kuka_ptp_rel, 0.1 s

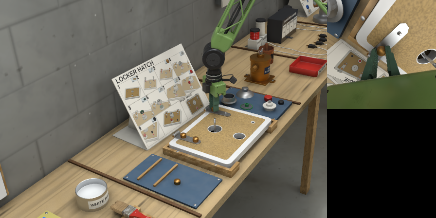R joints 15 38 116 0 26 -30, 740 -187 50, 1 0 -100, -25 97 0, 21. Torso joints 644. Base. Camera 1112 1419 979, -9 -87 -48, -99 14 -7

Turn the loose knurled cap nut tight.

PTP_REL {A1 -0.01, A2 -0.01, A3 0.04, A4 -0.12, A5 -0.10, A6 9.02}
GRIP(16.0)
